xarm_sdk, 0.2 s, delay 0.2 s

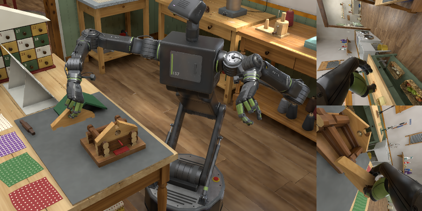R 532 -385 175, 46 -28 -85, 52 86 0, 20, tips 15 29 124, 24 64 125, 6 63 125, -10 41 57, -22 41 51. L 443 394 311, 35 61 -71, -86 50 0, 35, tips 15 -22 124, 24 -72 126, 6 -72 125, -10 -40 66, -21 -39 59. Base. Camera 1560 492 1049, -77 -34 -54, -40 92 0
right.set_servo_cartesian([531.5, -385.5, 175.0, -180.0, 32.2, 148.8])
right.set_gripper_position(176)
right.move_thumb(15.1, 28.5, 123.8)
right.move_index(23.7, 63.5, 125.3)
right.move_middle(5.6, 63.2, 125.1)
right.move_ring(-10.0, 41.3, 56.6)
right.move_little(-21.6, 41.1, 50.9)
left.set_servo_cartesian([443.4, 394.3, 310.7, 179.8, 44.8, -120.3])
left.set_gripper_position(311)
left.move_thumb(14.8, -21.9, 124.2)
left.move_index(23.5, -71.6, 125.5)
left.move_middle(6.4, -72.4, 125.0)
left.move_ring(-10.0, -40.2, 66.1)
left.move_little(-21.0, -39.2, 59.4)
base.move(0.0, 0.0, 0.0)

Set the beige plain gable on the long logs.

right.set_servo_cartesian([500.6, -309.9, 194.0, -180.1, 31.7, 147.7])
right.set_gripper_position(45)
right.move_thumb(18.5, 59.4, 111.6)
right.move_index(21.1, 46.1, 119.1)
right.move_middle(5.1, 47.0, 117.9)
right.move_ring(-10.4, 42.6, 55.8)
right.move_little(-21.1, 40.7, 51.1)
left.set_servo_cartesian([443.5, 394.4, 310.5, 179.8, 44.8, -120.3])
left.set_gripper_position(309)
left.move_thumb(15.0, -21.5, 124.3)
left.move_middle(6.9, -73.0, 125.1)
left.move_ring(-10.0, -40.2, 66.2)
left.move_little(-20.6, -39.0, 59.6)
